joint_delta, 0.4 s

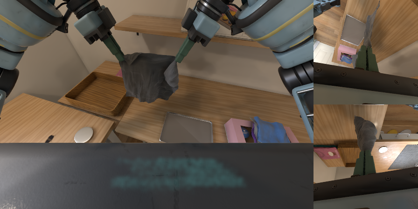R joints 98 29 -56 98 102 -101 -14, 424 -74 396, 2 40 -92, -100 4 -1, 1. L joints 99 35 -57 96 106 -102 -23, 433 121 395, -2 -40 -92, 100 -2 -1, 2. Torso joints 515. Base. Head 0 52. Camera 90 0 573, 62 0 -79, 0 -100 0

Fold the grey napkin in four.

R552528475546557497530499 L551507472558542513577498 B500500500 E500500
